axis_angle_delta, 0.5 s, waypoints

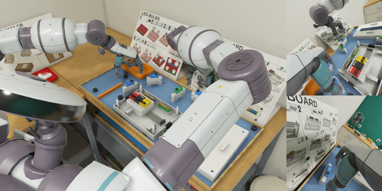R 838 -201 123, 0 0 -100, -15 -99 0, 64, tips 21 0 153, 21 115 154, 9 54 93. L 745 125 167, 1 0 -100, -68 73 -1, 60, tips 21 -3 153, 21 -113 155, 9 -54 92. Camera -44 -398 824, 66 38 -65, 46 -89 -6

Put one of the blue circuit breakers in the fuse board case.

right position: 0.5 0.0 -0.6; rotation: -0.13 0.00 -0.99 3.0; thumb: 0.0 0.0 0.0; index: 0.0 0.0 0.0; middle: 0.0 0.0 -0.1
left position: 1.9 3.0 0.2; rotation: -0.01 -0.01 -1.00 6.4; gripper: 6.0; thumb: 0.0 0.0 0.0; index: 0.0 0.0 0.0; middle: 0.0 0.0 0.1
